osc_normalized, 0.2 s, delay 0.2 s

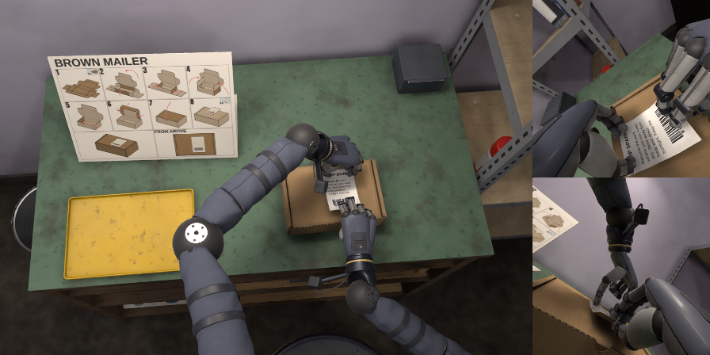R 504 -20 98, 77 -4 -64, 64 -4 77, 0, tips 14 39 123, 24 51 125, 6 52 125, -10 42 59, -22 41 53. L 597 -21 88, 0 0 -100, -12 99 0, 35, tips 15 -21 124, 24 -72 125, 6 -70 125, -10 -40 66, -21 -39 59. Base. Camera 145 201 1266, 36 -3 -93, -8 -100 0

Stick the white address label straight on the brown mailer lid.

[0.003, 0.000, 0.000, 0.000, 0.000, 0.000, 1.00, 0.002, -0.013, 0.006, 0.003, 0.008, 0.003, 0.003, -0.001, 0.006, 0.000, 0.000, 0.000, 0.000, 0.000, 0.000, 0.000, 0.000, 0.000, 0.000, 0.000, 0.000, 0.25, 0.000, 0.000, 0.000, 0.000, 0.000, 0.000, 0.000, 0.000, 0.000, 0.000, 0.000, 0.000, 0.000, 0.000, 0.000, 0.000, 0.000, 0.000]
